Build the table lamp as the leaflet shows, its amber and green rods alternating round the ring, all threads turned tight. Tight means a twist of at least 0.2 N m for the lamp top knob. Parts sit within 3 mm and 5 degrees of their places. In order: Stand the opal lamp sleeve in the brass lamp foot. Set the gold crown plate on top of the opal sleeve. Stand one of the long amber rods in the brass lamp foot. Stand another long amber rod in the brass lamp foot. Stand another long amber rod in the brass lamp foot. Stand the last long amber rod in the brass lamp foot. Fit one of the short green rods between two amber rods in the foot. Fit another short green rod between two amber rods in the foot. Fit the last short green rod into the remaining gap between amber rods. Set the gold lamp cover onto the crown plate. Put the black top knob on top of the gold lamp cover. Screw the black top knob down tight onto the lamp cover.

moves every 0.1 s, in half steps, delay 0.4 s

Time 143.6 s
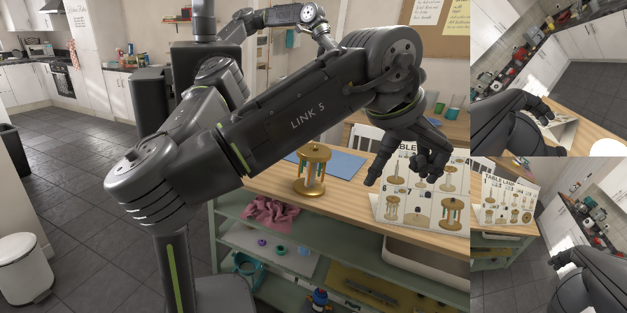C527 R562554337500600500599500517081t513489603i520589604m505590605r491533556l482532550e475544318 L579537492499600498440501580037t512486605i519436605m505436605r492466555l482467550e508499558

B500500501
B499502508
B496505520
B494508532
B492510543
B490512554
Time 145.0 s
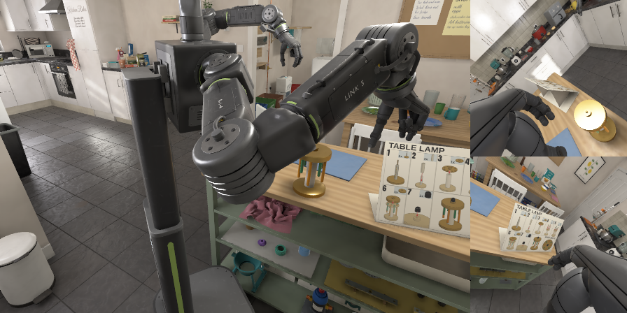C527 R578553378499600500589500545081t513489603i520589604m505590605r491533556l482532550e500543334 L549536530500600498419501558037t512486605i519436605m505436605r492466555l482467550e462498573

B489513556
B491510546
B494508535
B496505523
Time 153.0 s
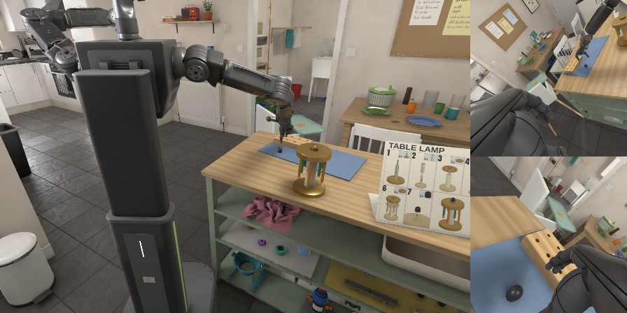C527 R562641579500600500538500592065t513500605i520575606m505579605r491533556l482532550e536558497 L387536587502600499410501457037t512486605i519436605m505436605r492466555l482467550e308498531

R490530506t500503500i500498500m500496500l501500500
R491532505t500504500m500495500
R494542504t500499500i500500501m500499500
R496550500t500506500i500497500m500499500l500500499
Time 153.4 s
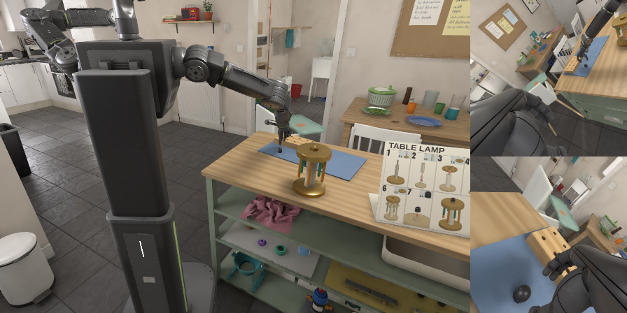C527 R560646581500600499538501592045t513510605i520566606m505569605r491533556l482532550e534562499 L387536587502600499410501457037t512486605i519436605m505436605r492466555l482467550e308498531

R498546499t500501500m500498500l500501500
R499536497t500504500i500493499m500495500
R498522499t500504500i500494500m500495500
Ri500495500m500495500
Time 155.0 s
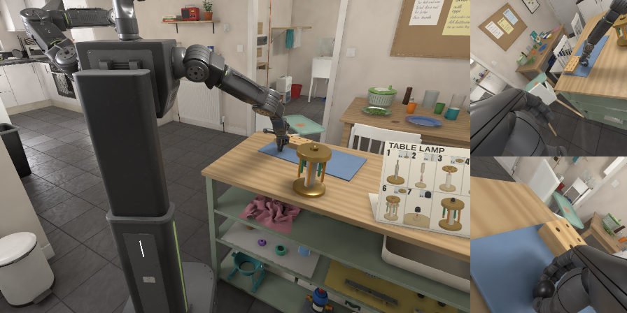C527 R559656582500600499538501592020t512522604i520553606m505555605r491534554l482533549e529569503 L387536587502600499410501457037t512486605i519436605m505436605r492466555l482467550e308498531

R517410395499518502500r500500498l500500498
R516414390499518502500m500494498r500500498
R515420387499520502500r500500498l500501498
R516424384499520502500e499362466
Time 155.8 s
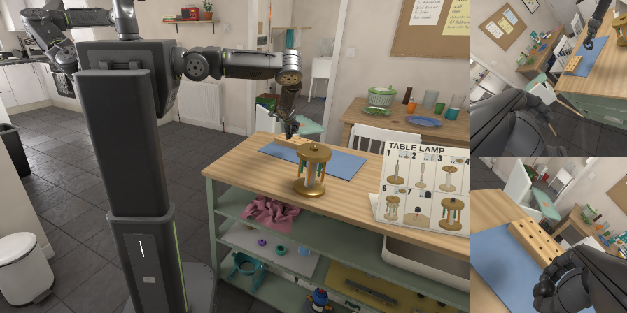C527 R565627556501600500553499585019t513522604i520552606m505554604r492534549l482533545e543531483 L387536587502600499410501457037t512486605i519436605m505436605r492466555l482467550e308498531

R523444369499522502500
R523446369499522502500r500501499l500501500
R525450370497520501500
R526454368497520501500
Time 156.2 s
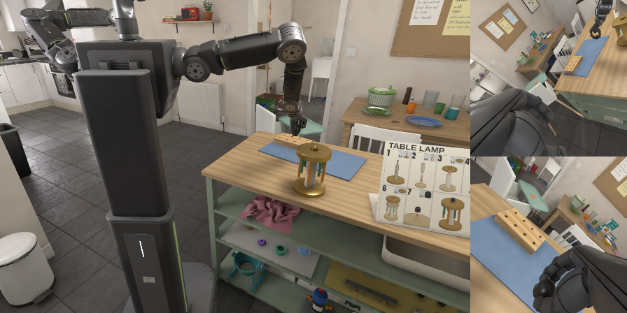C527 R569614534500600500563500578019t513522604i520552606m505554605r492535548l482534543e540509470 L387536587502600498410501457037t512486605i519436605m505436605r492466555l482467550e308499531

R526462368497518501500
R523472374500516500500
R520488390500512500500
R516502412500508500500
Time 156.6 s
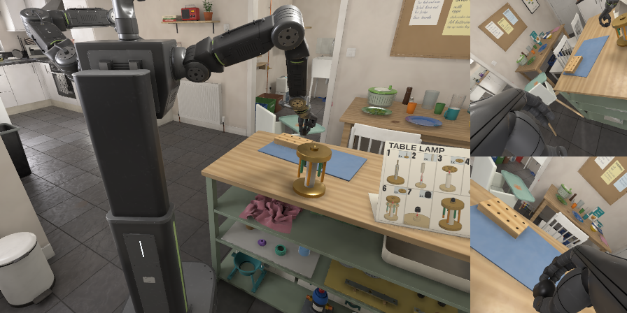C527 R574605513500600500572500569019t513522604i520552606m505554605r492535547l482535543e533500457 L387536587502600498410501457037t512486605i519436605m505436605r492466555l482467550e308499531

R510516443
R503520470
R502516487
R500508496
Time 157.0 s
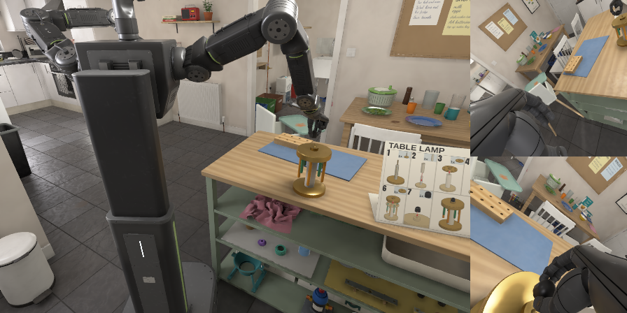C527 R578601495500600500577500563019t513522604i520552606m505554605r492536547l482535543e528498447 L387536587502600499410501457037t512486605i519436605m505436605r492466555l482467550e308499531

hold
hold
hold
R496500503502500501500
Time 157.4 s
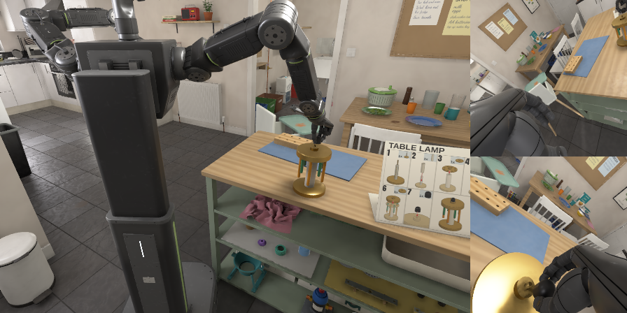C527 R579604488500600500579500562019t513522604i520552606m505554605r492536547l482535543e527501443 L387536587502600499410501457037t512486605i519436605m505436605r492466555l482467550e308499531

R496504509503500504500
R496508513505500504500
R494510517505500507500
R495512515
R495514511505500504500
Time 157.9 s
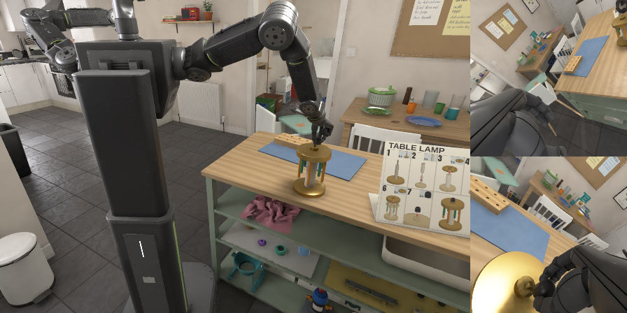C527 R579604488499600500579500562019t513522604i520552606m505554605r492536547l482535543e527502443 L387536587502600499410501457037t512486605i519436605m505436605r492466555l482467550e308499531

R496514505
R497514501
R498510499
hold
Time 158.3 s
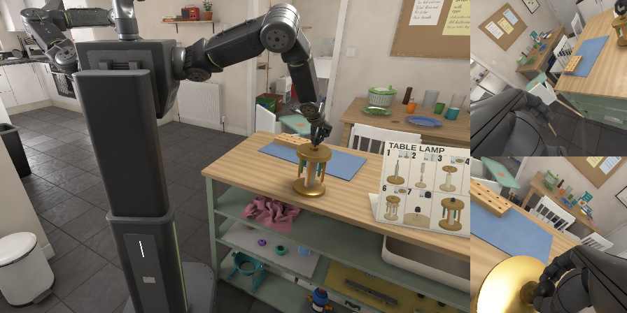C527 R578606491496600503579502562019t513522604i520552606m505554605r492536547l482535543e529504444 L387536587502600499410501457037t512486605i519436605m505436605r492466555l482467550e308499531

hold
hold
R499500497500516500500
R499500497500534500500
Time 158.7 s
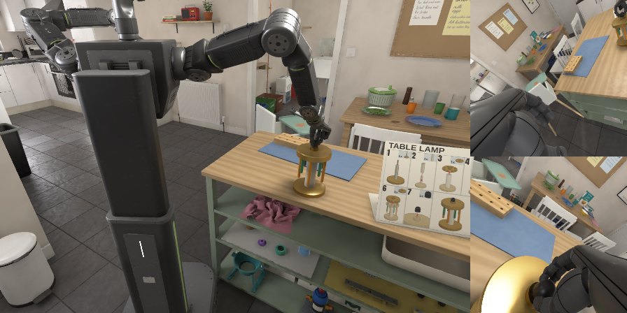C527 R578609492495600504579502562019t513522604i520552606m505554604r492536547l482535543e529506443 L387536587502600499410501457037t512486605i519436605m505436605r492466555l482467550e308499531

R499502497500556500500t503515496m499495499r499501500e510482529
R499502497500574500500
R499502497500586500500
R499502497500592500500
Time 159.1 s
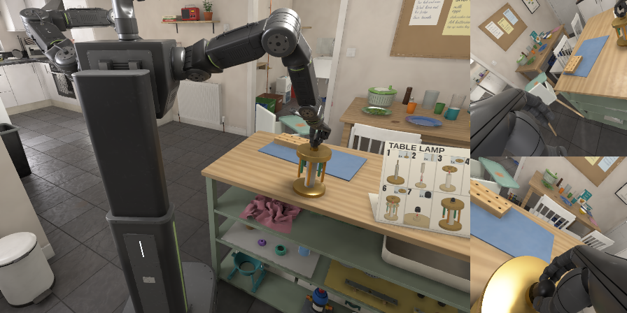C527 R578609492495600504581501558019t513522604i520552606m505554604r492536547l482535543e529506444 L387536587502600499410501457037t512486605i519436605m505436605r492466555l482467550e308499531

R497502496500594500500
R498504495500596500500
R498504495500594500500
R498502495499594502500
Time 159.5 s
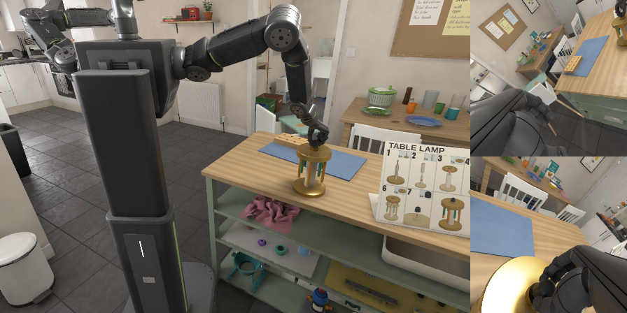C527 R578609492498600506599501513018t513522604i520552605m504554605r491536547l482535543e532503451 L387536587502600499410501457037t512486605i519436605m505436605r492466555l482467550e308498531

R497502496499594502500
R497502496499594502500
R497502496498594499500t501516496m500496499
R497502496498592499500
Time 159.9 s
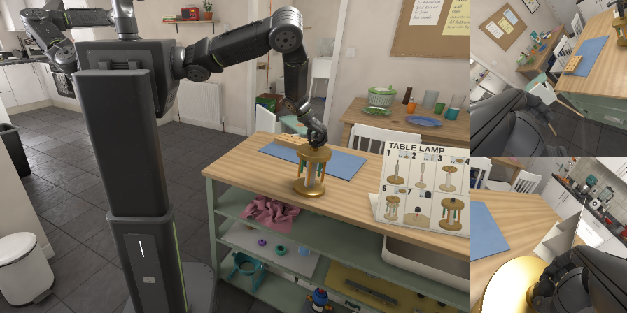C527 R578609491502600507591501459018t514522604i520552605m504553605r491536547l482535543e535506456 L387536587502600499410501457037t512486605i519436605m505436605r492466555l482467550e308498531

R496502498499580502500
R496502498499562502500e513522533
R496502498500540500500
R497502496500520500500
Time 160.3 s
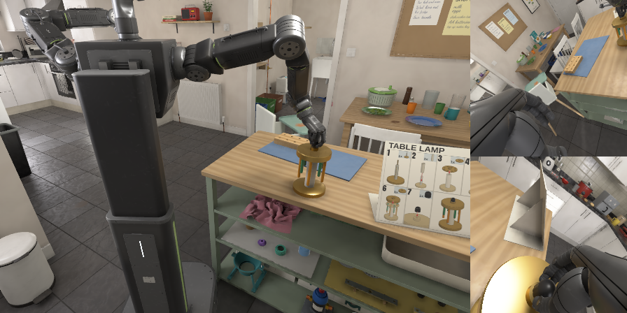C527 R578609491505600504557501418018t513522605i520552605m504553605r491536547l482535543e538511461 L387536587502600499410501457037t512486605i519436605m505436605r492466555l482467550e308498531

hold
R497502496
hold
hold
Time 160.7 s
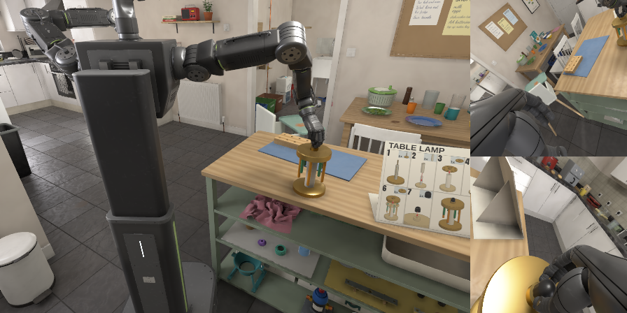C527 R578609491505600503532501405018t513522605i520552605m504553605r491536547l482535543e540514465 L387536587502600499410501457037t512486605i519436605m505436605r492466555l482467550e308498531

R497502496500496500500t500508498i500496499m500498499
R497502496500492500500t499500500i500500501m500499500e500492509
R497502496500474500500t500499500i500501500m500501500e497480510
R499502497500454500500t500499500i499502500m500502500
R498500499499424502500t500499500i500502499m500503500
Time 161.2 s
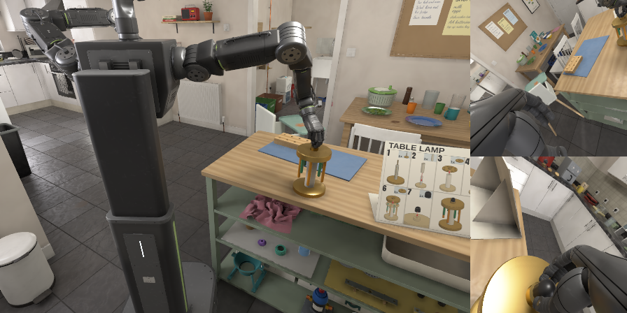C527 R578609491505600503532501405018t513522605i520552605m504553605r491536547l482535543e540514465 L387536587502600499410501457037t512486605i519436605m505436605r492466555l482467550e308498531

R499498497499400502500t500498500i500503500m500504500e483462472
R496496498499384502500t500497500i500503500
R496496498500378500500
R496496498500374500500t500499500i500503500m500501500r500500501l500500501
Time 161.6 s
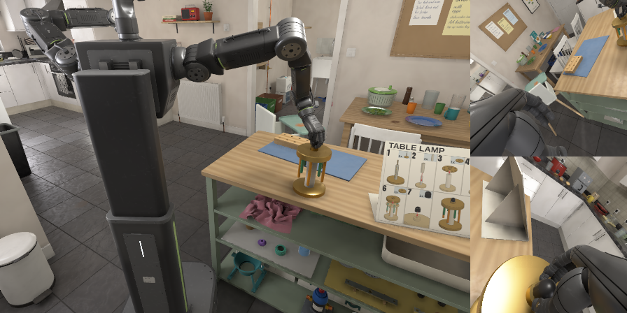C527 R578609491504600504553501415023t513519605i520554606m504555605r491536547l482535543e539510465 L387536587502600499410501457037t512486605i519436605m505436605r492466555l482467550e308498531

R496496500498374499500t500502500r500498503l500499503
R494496499497374501500m501501500r500498506l501498505
R495496497498374499500r500499503l500499503
R495498496498374499500t499501500r500500502
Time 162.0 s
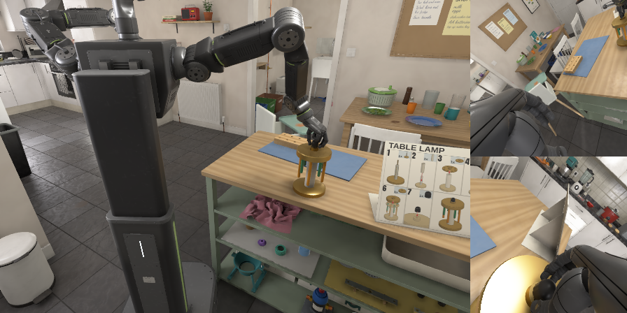C527 R579609491501600504591501460028t513517605i520557606m504558605r491536547l482535543e536504461 L387536587502600499410501457037t512486605i519436605m505436605r492466555l482467550e308498531

R495498493498374499500r500500502l500500501
R495500493498374499500
R497500492498376499500
R498500495499376497500r500500502l501500501
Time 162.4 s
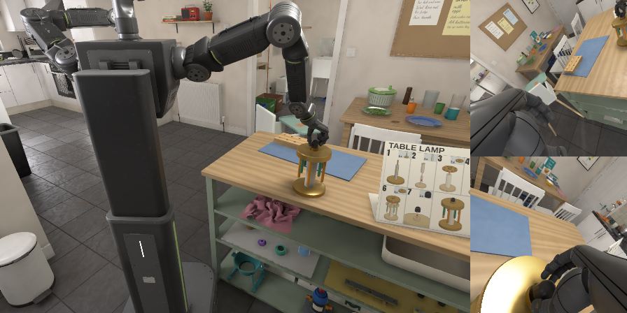C527 R578609492498600503592501540028t513518605i520559606m505559605r491535552l481534547e531502450 L387536587502600498410501457037t512486605i519436605m505436605r492466555l482467550e308498531

R498498495501376498500
R498498495501374498500
R499498497501374498500l500500501
R498498499501374498500
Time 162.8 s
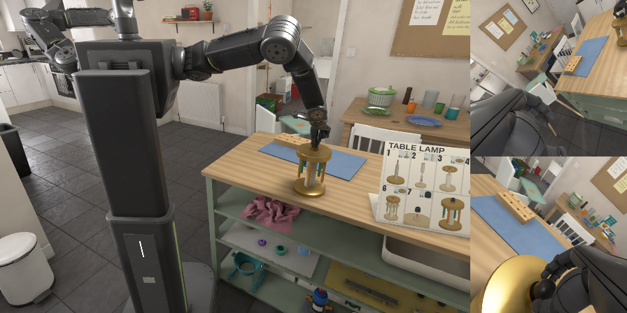C527 R578609491498600500541501591028t512519605i520559606m505559605r491534554l482534548e528514438 L387536586502600499410501457037t512486605i519436605m505436605r492466555l482467550e308498531

R498496499500378500500t500504500i500496500m500497500l500499501
R498496499502396501500t500506500i500494500m500495500e537536571
R500496500502418501500t500506500i500494500
R498496499t500503500i500495500m500501500e518508542
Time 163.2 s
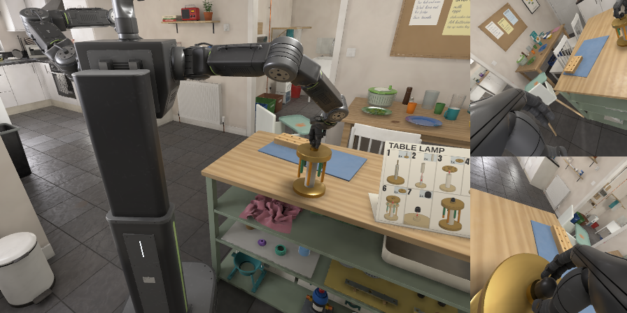C527 R578609491500600499469501595028t512519605i520559606m505559605r491534555l482534550e533525443 L387536587502600499410501457037t512486605i519436605m505436605r492466555l482467550e308498531

R498496499501484498500t500505498i499497499m500499499e509494522 Le500494500
R497498496500516500500t500510497i499495498m500497498r500500498l501500498
R498498499500544500500t500512496i499494497m500495498
R498498499500574500500m500495499r500500498
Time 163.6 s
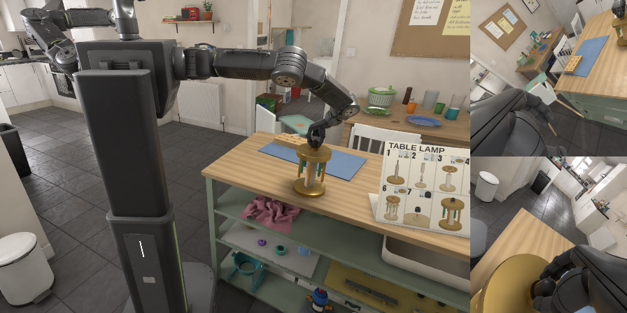C527 R578609491500600500428500570021t513522605i520555606m505556606r491534555l482533550e537529451 L387536587502600499410501457037t512486605i519436605m505436605r492466555l482467550e308499531

R498496499500600500500r500500498l501500498
R498496499501616498500r500500498
R498496499501624498500t502511498r500500498l500500498
R498496499501626498500
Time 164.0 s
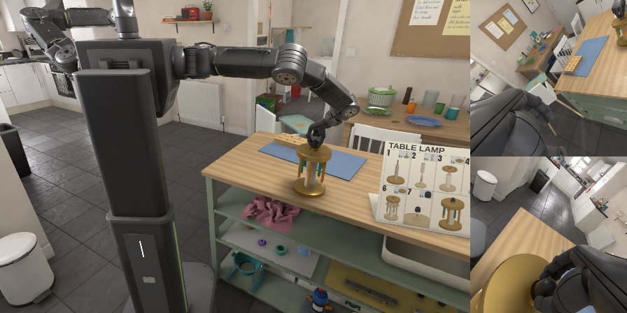C527 R578609491500600499441500581019t512524604i521554605m505556605r491534554l482533548e536527450 L387536587502600499410501457037t512486605i519436605m505436605r492466555l482467550e308498531

R499496497503626499500t502511497r500500498l500500498
R499496497503624499500
R501496498503624499500
R499496497500624500500r500501498l500501498
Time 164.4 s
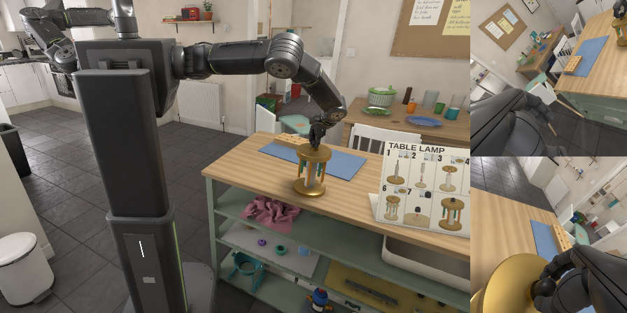C527 R578609491500600499507501600019t513523605i521554605m505556605r491534552l482533546e530518440 L387536586502600499410501457037t512486605i519436605m505436605r492466555l482467550e308498531

R499496497500624500500e522440584
R499498497498624499500
R499498497499624497500t501512497i499495499r500501498l500501499
R497498496498624499500
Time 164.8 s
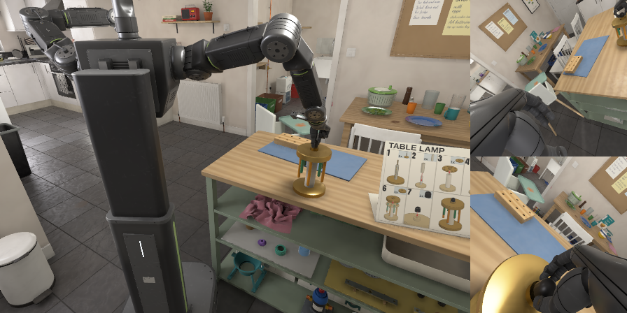C527 R578609492499600500572501570020t513523605i521554605m505555605r492534550l482533545e529507443 L387536586502600499410501457037t512486605i519436605m505436605r492466555l482467550e308498531

R498498495498626499500
R498498495500626500500
R498498495499624502500
R497498496499624502500
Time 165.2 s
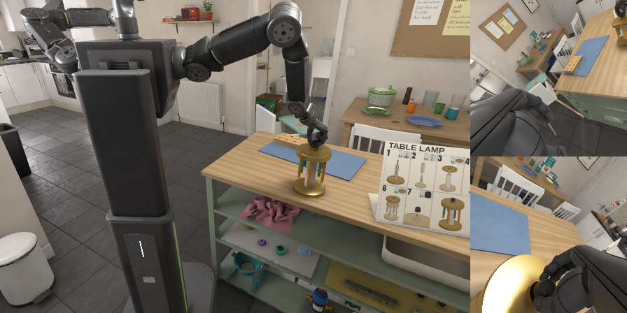C527 R578609492500600501599500513019t513522605i520554605m505555605r492535548l482534543e533501454 L387536587502600499410501457037t512486605i519436605m505436605r492466555l482467550e308498531

R497498496499620502500
R496498498499604502500
R496498498499580502500t500509498i499496499m500498499
R496498498500548500500t500503500i500499500m500499500e508516524
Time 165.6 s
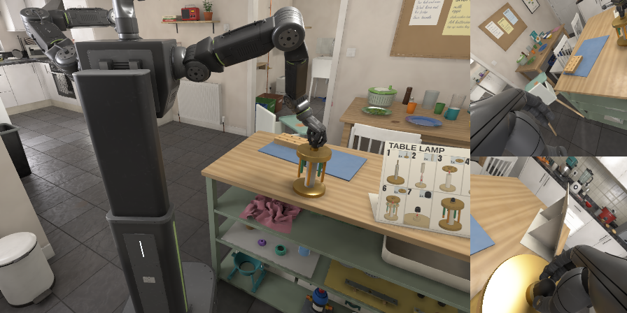C527 R578609491500600501582501443019t513523605i521554605m505555605r492536547l482535543e537504463 L387536587502600499410501457037t512486605i519436605m505436605r492466555l482467550e308498531

R496498498500516500500t500499500i500501500m500501500
R496498498500484500500t500499500
R496498498500454500500t500499500i500502500m500502500
R499498497501424498500t500498500i500502500m500503500
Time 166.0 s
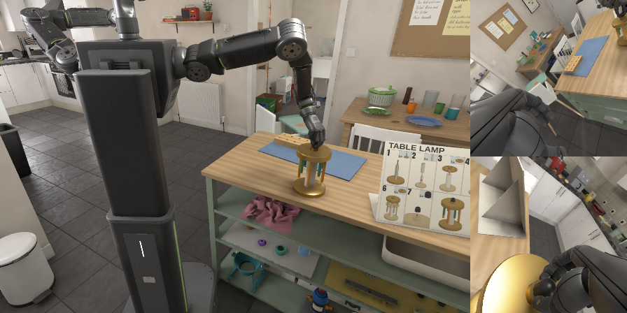C527 R578609491499600500535501406020t513522605i521554605m505555605r492536547l482535543e540512468 L387536587502600499410501457037t512486605i519436605m505436605r492466555l482467550e308498531

R499498497501398498500t500497500i500503500m500503500
R498498499500384500500i500502500
R496496500500376500500
R496496500500374500500
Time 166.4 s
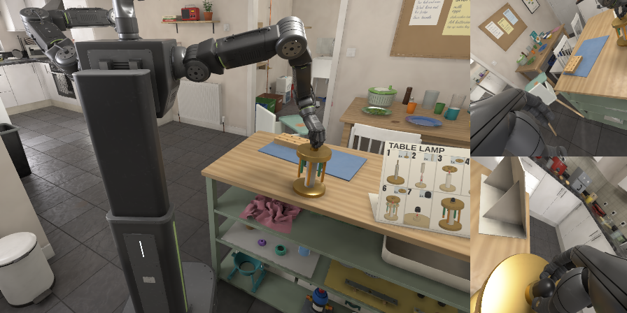C527 R578609491499600500547500412023t514520605i521556605m505556605r492536547l482535543e540510469 L387536587502600499410501457037t512486605i519436605m505436605r492466555l482467550e308498531

R494498499502374501500t499501500i499501500r500500503l500500502
R494498499502374501500r500499503l500499502
R495498497501374503500r500499506l501498505
R495498496500374500500l500500503
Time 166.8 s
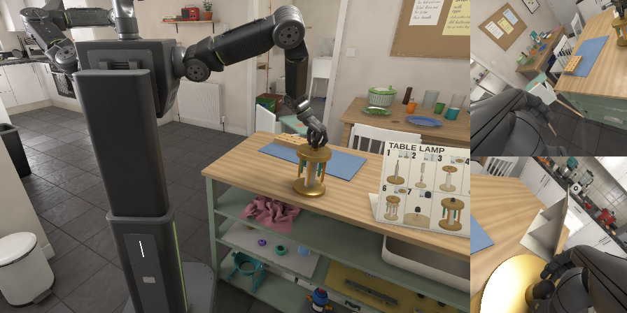C527 R579609491500600500595499468028t514518605i521558605m505559605r492536547l482535543e536501465 L387536587502600499410501457037t512486605i519436605m505436605r492466555l482467550e308498531

R495498493500374500500l500500502
R495500493498374499500r500500502l500500501
R495502491498374499500t500501499l500500501
R497502492498376499500l500500501
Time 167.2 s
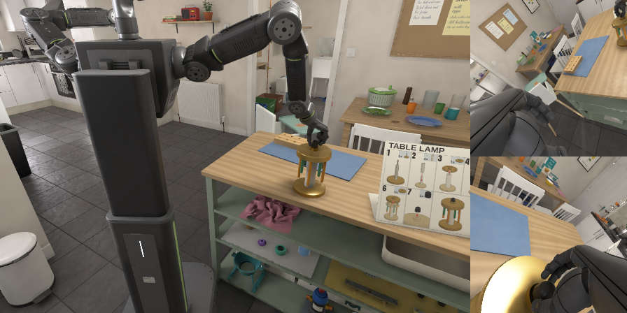C527 R578608492500600500592500540028t513518605i520559605m505559605r492534553l482533547e532501453 L387536587502600498410501457037t512486605i519436605m505436605r492466555l482467550e308498531

R497502492500376500500r500499501l500500501
R498502495500374500500l501499502
R499500497502374501500l501500501
R499498497500374500500l501500501
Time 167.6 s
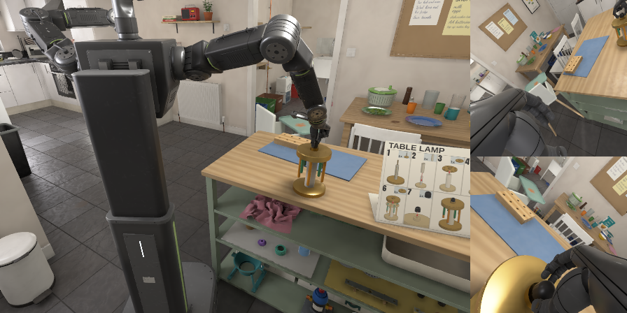C527 R578609492500600499541501591027t513519604i520559605m505559605r492534554l482533548e528514437 L387536586502600499410501457037t512486605i519436605m505436605r492466555l482467550e308498531

R498496499500378500500t500502500i500497500m500497500e547546578 Le502500501
R498496499500394500500t500504500i500495500m500495500
R498496499499418502500i500495500e534512572
R498496499499452502500t500503501i500494500m500501500
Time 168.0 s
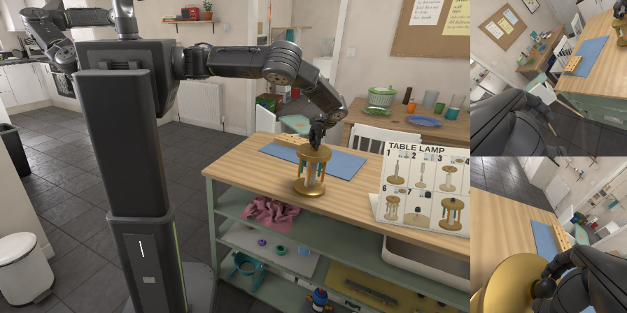C527 R578609491501600499470501595027t513519604i520559605m505559605r492533555l482533549e532527441 L387536587502600499410501457037t512486605i519436605m505436605r492466555l482467550e308498531

R499496497499480502500t499499500i500499499m500499499e515492529
R499498497500496500500t499504499i499497499m500497499
Rt499507498i499496499m500495499r500500498l500500498
R498498499t500504499i500497499m500497499
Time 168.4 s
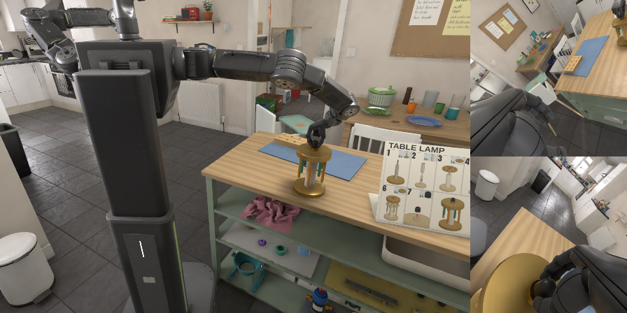C527 R578609491501600500427501568021t514522604i520555606m505556606r492533555l482533550e537530452 L387536587502600499410501457037t512486605i519436605m505436605r492466555l482467550e308498531

Rt500504499i500497499m500497499r500500497l500500498
Rt500505499i500496499m500496499l500500498
Rt500506498r500500498
R499498497500510500500r500500498l500500498
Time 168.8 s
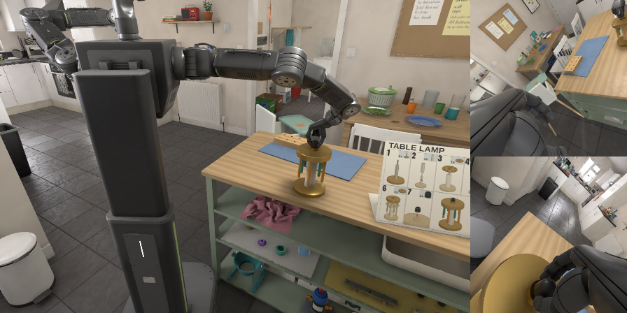C527 R578609491500600500425500567020t513522604i520555605m506556605r492533554l482533548e538530453 L387536587502600499410501457037t512486605i519436605m505436605r492466555l482467550e308498531

R499498497500530500500r500500498
R499498497500560500500
R499498497501588498500t500506499i499497499r500501498l500501499
R499498497501610498500
R499496497503620499500t500507499i499496499l500501499
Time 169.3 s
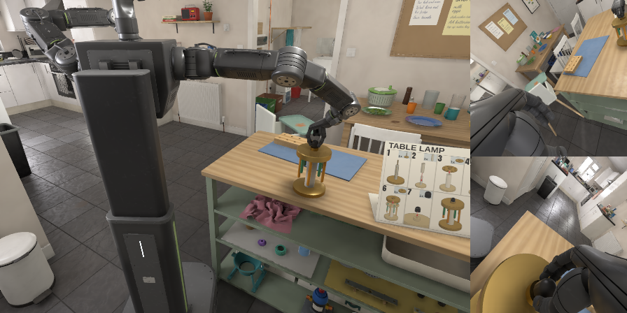C527 R578609491500600499430501571020t513522604i521554605m506555605r492533551l482533546e537529452 L387536587502600499410501457037t512486605i519436605m505436605r492466555l482467550e308498531

R499496497502626501500t501508498m499495498r500501499l500501498
R499498497502626501500t501509498r500501499
R499498497503626499500
R499496497501626498500r499501499
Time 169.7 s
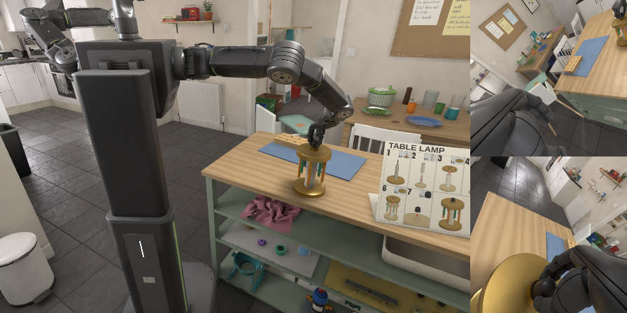C527 R578609491500600499479501598020t513523604i520554605m506556605r492534549l482534545e532523442 L387536587502600499410501457037t512486605i519436605m505436605r492466555l482467550e308498531

R499496497501626498500
R499498497501626498500
R499498497501624498500t501511498i499495499m500495499r500501499e525446590
R498500495500624500500
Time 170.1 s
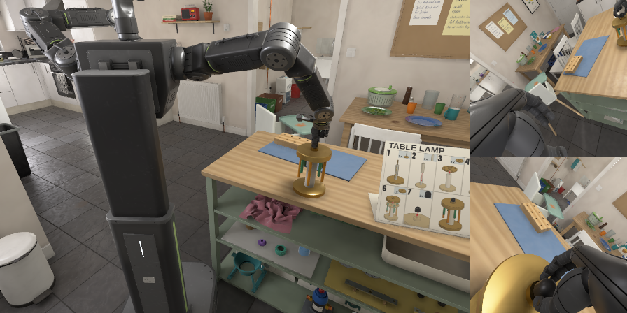C527 R578609492499600499550501587019t513522604i520554605m505555605r492535548l482535543e528511440 L387536587502600499410501457037t512486605i519436605m505436605r492466555l482467550e308498531

R498500495498624499500
R498500495498624499500
R495500496497624501500
R495500496499624502500
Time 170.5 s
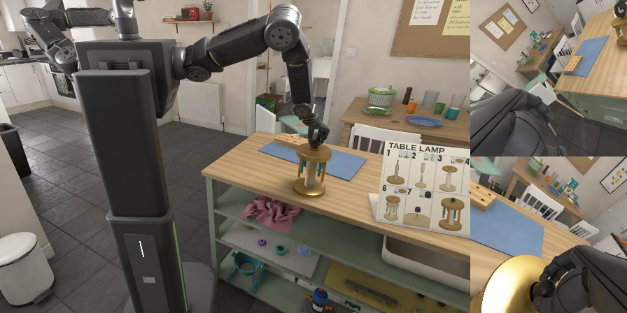C527 R578609492499600501592500539019t513522604i520553605m505555605r491536547l482535543e531503449 L387536587502600499410501457037t512486605i519436605m505436605r492466555l482467550e308498531

R495500496499626502500
R495500496499626502500
R495500497499614502500
R495500497499594502500
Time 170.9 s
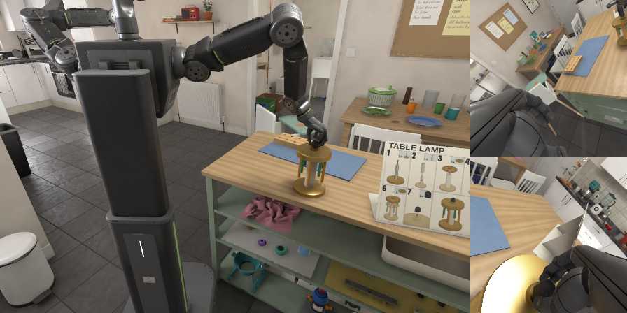C527 R578609491500600501595500468019t513522605i520553605m505554605r491536547l482535543e535502461 L387536587502600499410501457037t512486605i519436605m505436605r492466555l482467550e308498531

R495500497499562502500t500506498i499498499m500498499e510524525
Rt500499500i500499500m500499500
R496498498500498500500i500501500m500501500
R496498498501470498500t500499500i500502500m500502500
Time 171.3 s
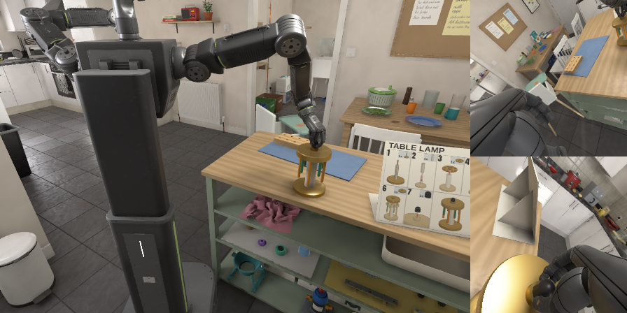C527 R578609491500600500545500411019t513522605i520553605m505554605r491536547l482535543e540511468 L387536587502600499410501457037t512486605i519436605m505436605r492466555l482467550e308498531

R498498499501438498500t500498500i500502500m500503500
R498498499500410500500t500497500i500503500m500503500
R498498499500390500500t499497500i500503500m500503500
R496498498500380500500t499499500i500504500r500500501l500500501
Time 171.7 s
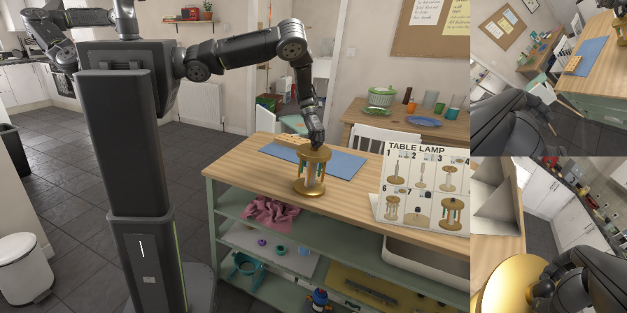C527 R578609491500600500539500408023t514520605i520555606m505555605r491536547l482535543e540511469 L387536587502600499410501457037t512486605i519436605m505436605r492466555l482467550e308498531

R496498500500376500500t499501500r500498503l500499503
R494498499500374500500i500501500r500497504
R494498499502374501500r500499504l501498504
R494498499502374501500r500500503l500500503
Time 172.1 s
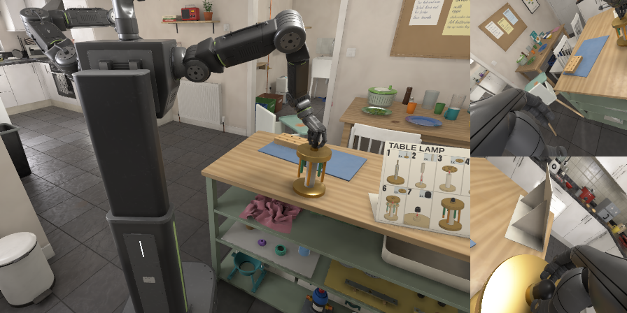C527 R579609491500600500577500437028t513517605i520558606m505559605r491536547l482535543e538506467 L387536587502600499410501457037t512486605i519436605m505436605r492466555l482467550e308498531

R495498497501374503500r500500502
R494498495500374500500r500500502l500500501
R495498491498374499500l500500501
R496500489498376499500t500501500r500500502
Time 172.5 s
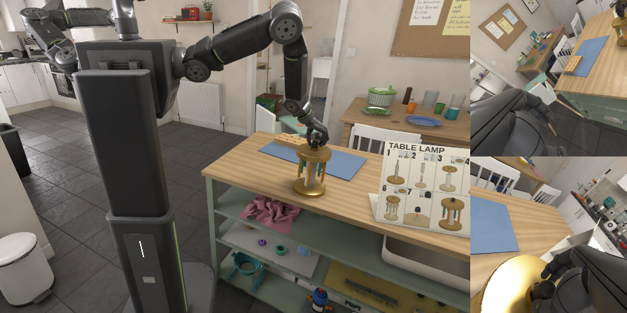C527 R579609492500600500599500514028t513519605i520559606m505559605r492534552l482533547e534500460 L387536587502600498410501457037t512486605i519436605m505436605r492466555l482467550e308498531

R498502490498376499500l501500501
R497502492500376500500
R498502495500374500500r500500501
R499500497502374501500l500499501
